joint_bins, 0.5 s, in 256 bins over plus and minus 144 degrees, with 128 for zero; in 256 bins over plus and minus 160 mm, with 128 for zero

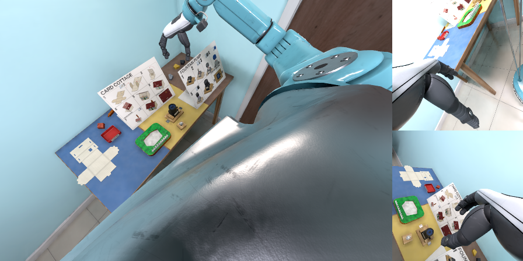R joints 41 59 -23 102 76 -78 -10, 473 -339 1290, 0 0 -100, 82 57 0, 67, tips 15 6 125, 21 88 126, 4 88 125. L joints -33 61 -46 96 -75 -22 121, 107 347 894, 0 0 -100, -94 34 0, 96, tips 15 12 123, 21 -106 124, 4 -106 125. Torso joints 589. Base. Camera 58 -45 1627, 34 -32 -88, -69 -72 0

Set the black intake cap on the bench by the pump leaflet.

127 129 128 128 128 128 128 179 128 128 128 128 128 128 128 128 128 128 128 128 128 128 128 128 255 128 128 128 128 128 128 128 128 128 128 189 212 118
